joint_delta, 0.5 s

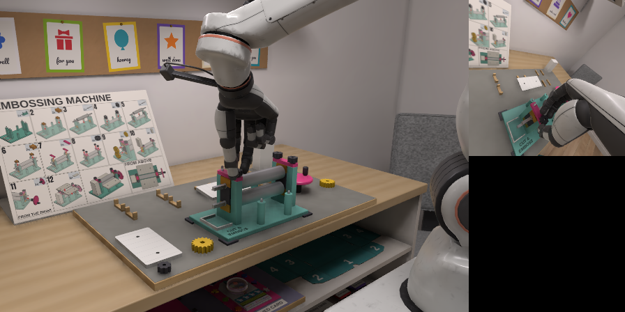R joints -31 -5 122 -65 81 83, 491 98 157, 2 -2 -100, 55 -83 3, 23, tips 20 45 176, 34 88 178, 9 90 178, -14 57 86, -31 57 78. Torso joints 476. Base. Camera -160 634 415, 75 -61 -27, -63 -78 2

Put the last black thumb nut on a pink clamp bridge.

R503490497504501476504t501497500i500502500m500501500r500500506l501498506 B500500500
